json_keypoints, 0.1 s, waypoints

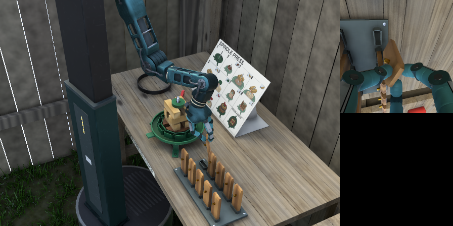R 134 -447 165, 16 -34 -92, 70 -62 35, 16, tips 0 -15 153, 14 8 153, -14 8 154. Base. Camera -806 -1302 1302, 51 59 -63, 76 -65 1
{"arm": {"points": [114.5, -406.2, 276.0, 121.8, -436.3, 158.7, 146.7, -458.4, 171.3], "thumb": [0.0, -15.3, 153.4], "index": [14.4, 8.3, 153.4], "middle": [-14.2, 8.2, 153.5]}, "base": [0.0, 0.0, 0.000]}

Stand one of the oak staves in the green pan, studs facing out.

{"arm": {"points": [198.0, -322.4, 281.1, 190.2, -381.1, 176.1, 184.5, -398.2, 188.3], "thumb": [0.0, -0.7, 145.9], "index": [6.7, 3.5, 149.6], "middle": [-6.6, 3.4, 149.7]}, "base": [-0.3, 0.0, 0.000]}
